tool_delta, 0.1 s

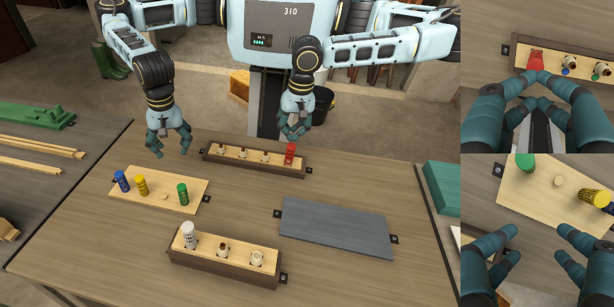R -160 469 514, 1 100 0, -99 1 -17, 44, tips 19 -30 131, 19 30 131, -19 30 131, -19 -29 131. L 168 467 572, 0 100 0, -100 0 7, 0, tips 19 6 131, 19 -6 132, -19 -7 131, -19 7 130. Base. Camera 598, -1 69 72, 100 1 0

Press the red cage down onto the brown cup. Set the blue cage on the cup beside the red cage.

R500587501500500497501t500500500i500500500m500500500r500500500 L500500500500500500500t500496498i500507497m500504499r500496499 B500500500
